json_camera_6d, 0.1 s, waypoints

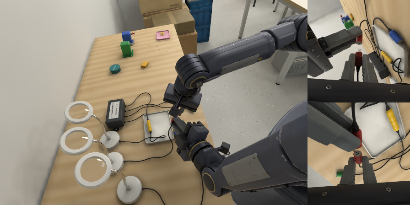R 87 32 635, -5 50 86, -93 -33 14, 12. L 75 68 580, -38 -49 79, -24 87 42, 12. Camera 576, -15 -66 -74
{"right": {"position": [0.087, 0.032, 0.635], "rotation": [-0.354, 0.800, -0.485, -0.934, -0.328, 0.141], "gripper": 0.012}, "left": {"position": [0.075, 0.068, 0.580], "rotation": [0.893, 0.028, 0.449, -0.240, 0.873, 0.424], "gripper": 0.012}}

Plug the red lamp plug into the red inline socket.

{"right": {"position": [0.086, 0.033, 0.633], "rotation": [-0.355, 0.798, -0.487, -0.934, -0.329, 0.142], "gripper": 0.000}, "left": {"position": [0.076, 0.067, 0.582], "rotation": [0.891, 0.031, 0.454, -0.245, 0.872, 0.423], "gripper": 0.000}}
